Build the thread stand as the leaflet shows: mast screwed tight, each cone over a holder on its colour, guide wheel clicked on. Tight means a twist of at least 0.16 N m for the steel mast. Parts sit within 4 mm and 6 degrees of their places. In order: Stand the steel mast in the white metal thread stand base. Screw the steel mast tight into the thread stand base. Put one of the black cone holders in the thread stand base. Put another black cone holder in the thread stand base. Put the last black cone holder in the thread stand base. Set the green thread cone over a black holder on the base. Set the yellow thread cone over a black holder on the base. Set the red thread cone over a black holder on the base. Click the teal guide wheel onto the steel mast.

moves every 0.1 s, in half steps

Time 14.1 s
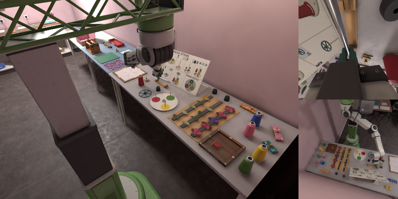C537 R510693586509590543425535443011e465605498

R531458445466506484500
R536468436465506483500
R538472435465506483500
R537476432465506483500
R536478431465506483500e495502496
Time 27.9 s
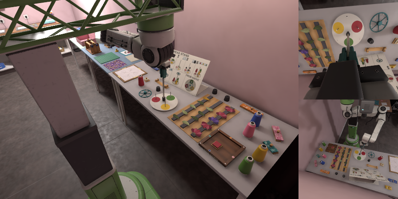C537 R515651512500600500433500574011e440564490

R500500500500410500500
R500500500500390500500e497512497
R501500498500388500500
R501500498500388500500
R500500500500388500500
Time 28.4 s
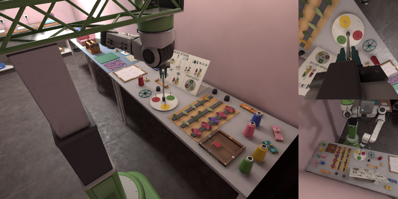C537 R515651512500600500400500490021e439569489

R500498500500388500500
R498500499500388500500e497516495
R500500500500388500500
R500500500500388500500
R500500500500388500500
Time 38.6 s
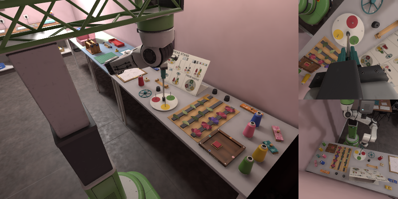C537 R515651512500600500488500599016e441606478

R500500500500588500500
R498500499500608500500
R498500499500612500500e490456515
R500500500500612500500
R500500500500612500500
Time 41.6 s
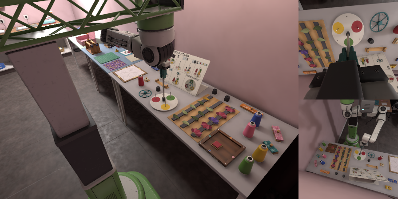C537 R515651512500600500434500575011e440564491

hold
R498500499500496500510
R498500499500484500500
R498500499500448500500e500504500
R498500499500410500500
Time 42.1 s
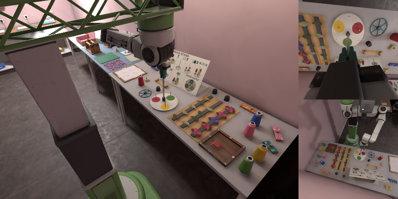C537 R515651512500600500418500557014e440565490

R498500499500390500500
R500498500500386500500e495514496
R503498500500388500500
R501498498500388500500
R500500500500388500500
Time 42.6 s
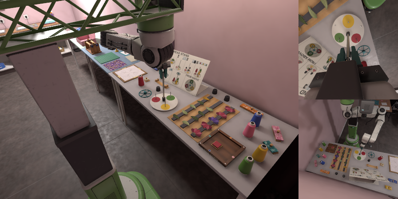C537 R515651511500600500405500470021e439569489

R500500500500388500500e498518496
R499500502499388502500
R500500500500388500500
R500500500500388500500
R500498500500388500500e495520493
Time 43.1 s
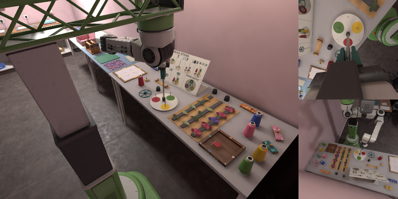C537 R515651512500600500486500401021e438575487

R500500500499388502500
R501500498500388500500
R501500498500388500500
R498500499500388500500e497520492
R499500502500388500500
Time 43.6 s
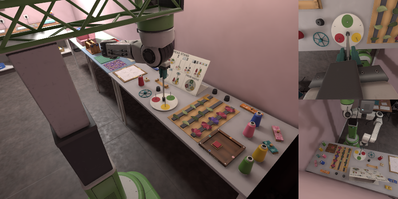C537 R515651512500600500576500436021e437582485

R500498500499388502500
R501500498499388502500
R500500500500388500500
R500500500500388500500e501530490
R500498500500388500500
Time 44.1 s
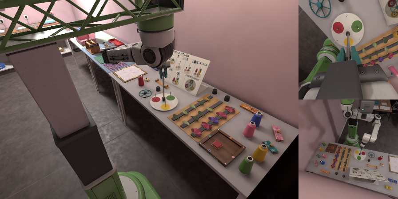C537 R515651512500600500595500531021e437590483

R500500500500390500500
R500500500500388500500
R501500498499388502500e508536491
R501500498499388502500
R500500500500388500500
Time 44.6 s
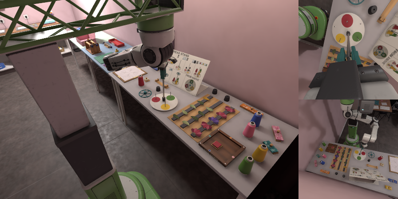C537 R515651512500600499524500597021e439600480

R500500500502396501500e509538487
R500498500502434501500
R500498500500474500500
hold
hold
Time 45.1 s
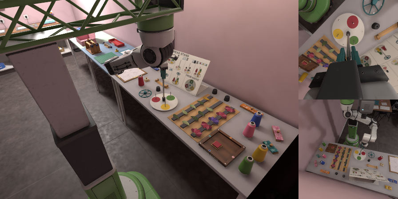C537 R515651512500600500484500599021e440606478

R500500500500504500479
R500500500500506500500
R500500500500506500500
R500500500500514500500
R500500500500550500500
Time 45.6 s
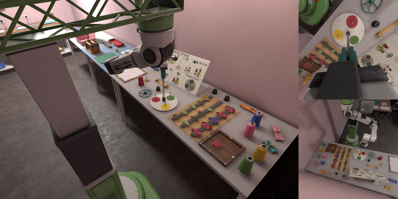C537 R515651512500600500494500600011e440605478

R500500497500588500500e490462512
R500500497500608500500
R500500500500612500500
R500500500500612500500e493458515
R500500497500612500500
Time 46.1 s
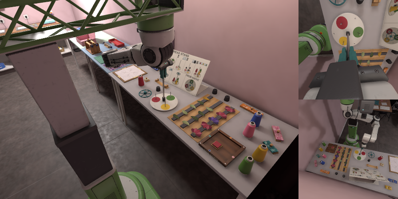C537 R515651512501600500579500561011e438595481

R498500499502612501500
R500500500502612501500e497462513
R498500499502612501500
R498500499500612500500
R500500500500612500500e501468511
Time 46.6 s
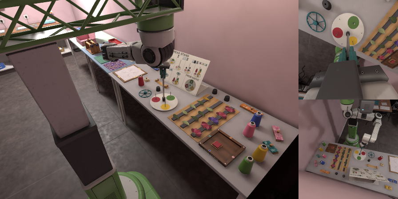C537 R515651512500600500597500475011e437586484

R501500498500612500500
R500500497501612498500
R498500499501612498500e502470507
R498500499500612500500
R498500499500610500500
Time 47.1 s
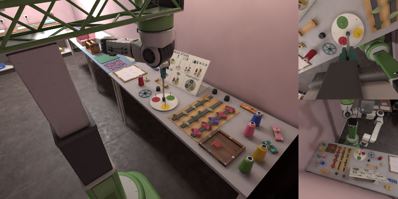C537 R515651512500600500520500402011e438578487

R500500500500610500500e502476507
R501500498500612500500
R498500499500612500500e500472506
R498500499500612500500
R498500499500612500500
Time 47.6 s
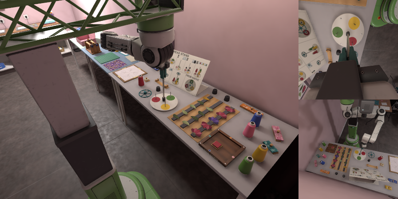C537 R515651512500600500428500431011e439571489

R498500499500612500500
R500500500500612500500e503478505
R500500500500612500500
R498500499500612500500
R498500499500612500500e508480507
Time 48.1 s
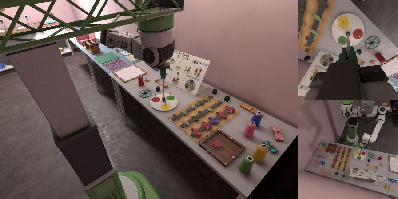C537 R515652512500600500403500525011e440567490

R500500500500612500500
R500500500500604500500
R498500499500566500500
R498500499500526500500
hold
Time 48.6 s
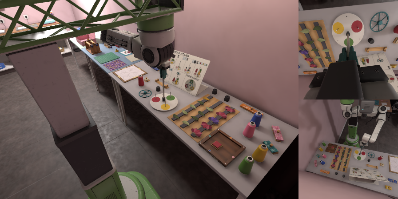C537 R515652512500600500434500575011e440564491

hold
R500500500500496500510
R500500500500484500500
R500500500500450500500
R498500499500414500500e498510499
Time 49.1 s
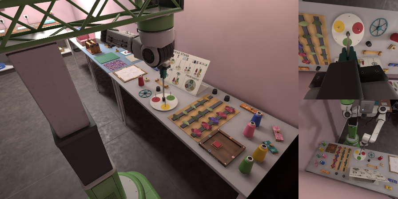C537 R515652512500600500418500557013e440565490

R498500499500396500500
R501498498500392500500
R501498498500392500500e497512497
R500500500500392500500
R500500500500392500500
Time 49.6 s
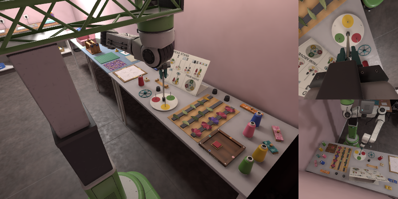C537 R515652512500600500407500464021e439568489

R500498500500392500500
R500500500500394500500
R500500500500394500500e498516496
R500500500500392500500
R500500500500392500500
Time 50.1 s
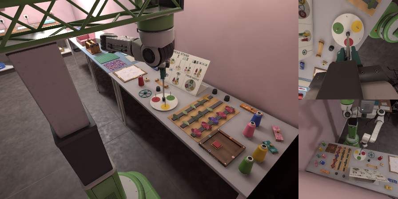C537 R515652512500600500477500403021e438574488

R500500500500392500500
R500498500499392502500e498520496
R501498498500392500500
R501500498500392500500
R500500500500392500500e498524493
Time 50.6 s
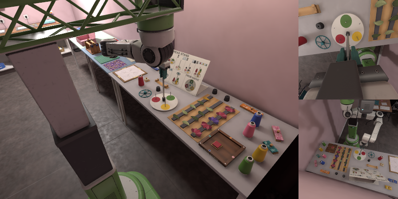C537 R515652511500600500568500427021e437581486

R499500502500392500500
R500500500500392500500
R501500498500392500500
R500500500500394500500e502528491
R500500500500394500500
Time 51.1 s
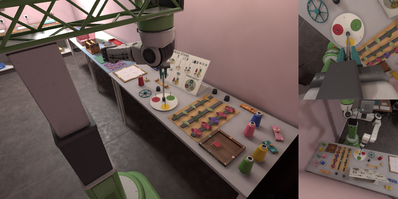C537 R515652512500600500599500515021e437588483

R500500500500392500500
R500500500500392500500e503534490
R498498499500392500500
R500498500500392500500
R501500498500392500500e509536489
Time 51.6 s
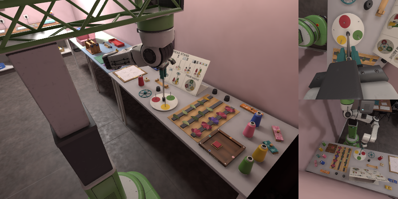C537 R515651512500600500542500591021e438598480

R501500498500400500500
R500500500500436500500
hold
R500500500500496500500
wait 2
R500498500500502500479
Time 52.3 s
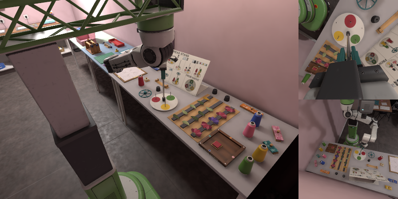C537 R515652512500600500505500600021e440603479

R500498500500504500500
R500500500500508500500
R500500500500516500500
R500500500500548500500
R498500499500584500500e492464512
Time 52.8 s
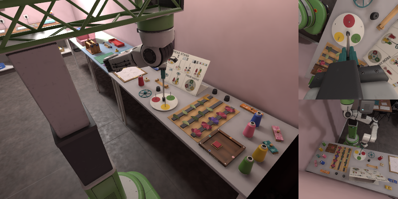C537 R515652512500600500523500597011e439601479

R498500499500604500500
R498500499500608500500
R498500499502608501500e495458515
R500500500502608501500
R500500500500608500500
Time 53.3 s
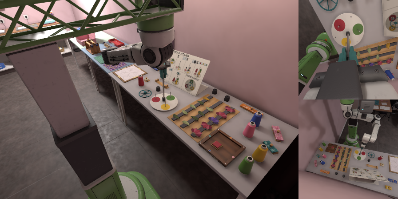C537 R515652512500600500593500537011e437591483

R500500500500608500500
R498500499500608500500e501466511
R500500500500606500500
R500500500500608500500
R500500500500608500500e499466510
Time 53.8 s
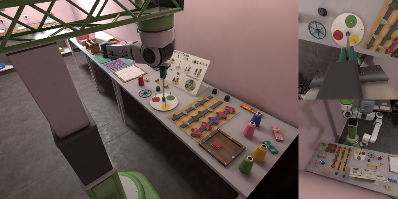C537 R515652512500600500583500444011e437583485

R500500497501608498500
R500500497501608498500
R500500500500608500500
R500500500500608500500e503474508
R501500498500608500500
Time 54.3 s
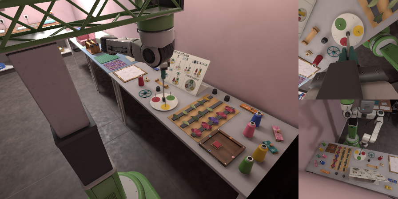C537 R515652512500600500500500400011e438576488

R501500498500608500500
R498500499500608500500e505474507
R498500499498604499500
R500500500500468500500
hold
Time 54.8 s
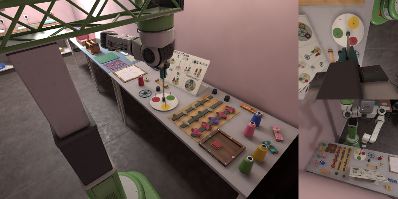C537 R515652512500600500437500422012e439571489

hold
hold
hold
R500500500500532500500
R500500500500566500500
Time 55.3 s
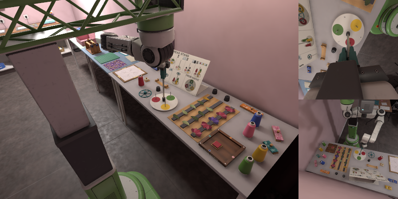C537 R515652512500600500450500413011e439573489

R500500500500582500500
R500500500500578500500
R501500498500550500500
R500500500500520500500
hold
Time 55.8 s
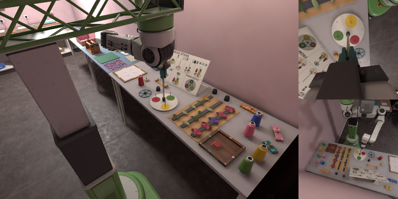C537 R515652512500600500414500449011e439570489

hold
R500500500500500500518
hold
hold
hold
hold
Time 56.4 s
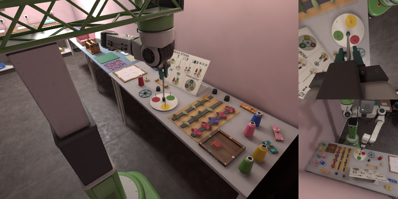C537 R515652512500600500414500449029e439570489

hold
R500498500
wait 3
R500476500500500500528
R500448500e498464499
R501428498498494499500
R510426498497486497500
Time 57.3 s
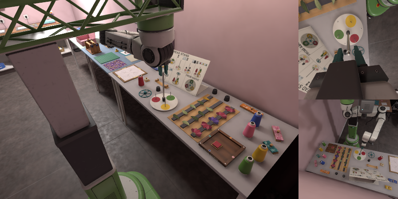C537 R515643512500600500415500448041e438564489

R544448495494476498500
R583478495493468496500e555496553
R605506495492464493500e573524563
R606520494494462492500e572560554
R606530494494462492500e571582546
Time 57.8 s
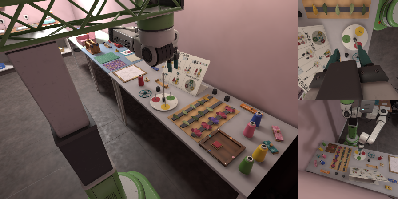C537 R535638511505600495433500426057e451568500

R605532495495464493500e575588538
R605532495495464493500e578576533
R605534495497462492500
R603534497497462492500
R605534495498464490500
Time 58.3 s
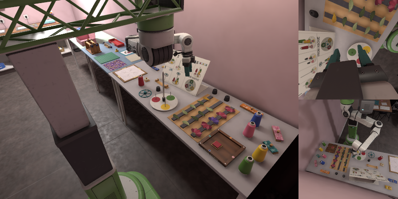C537 R563647509514599494461500408057e472586508

R606534496498464490500
R605532498498464490500e582532512
R605532498499464489500e580528508
R603532497501464490500
R603534497501462490500
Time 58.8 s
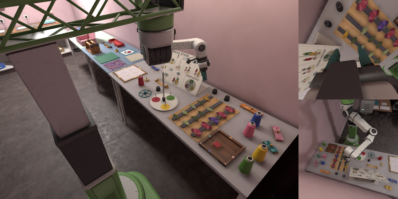C537 R590656509523597498493500400057e494595511

R603532499501462490500
R603532499502464489500
R603534499503464490500e587522488
R601540502503462490500e588520484
R597546501503462490500e588522478
